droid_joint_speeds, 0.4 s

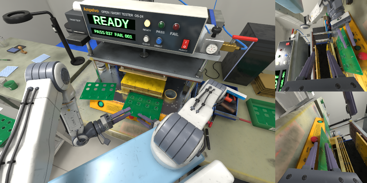R joints 71 98 135 99 79 -117, 535 -204 12, 90 35 -24, 36 -34 87, 24. L joints -19 69 134 112 98 -113, 526 -134 150, 8 -100 -2, 3 3 -100, 40. Torso joints 795. Camera 228 -35 691, 57 -29 -77, -45 -89 0

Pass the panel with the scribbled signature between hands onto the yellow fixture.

[0.00, 0.00, 0.00, 0.00, 0.00, 0.01, 1.00, 0.00, 0.00, 0.00, 0.00, 0.00, 0.00, 0.50, 0.000]
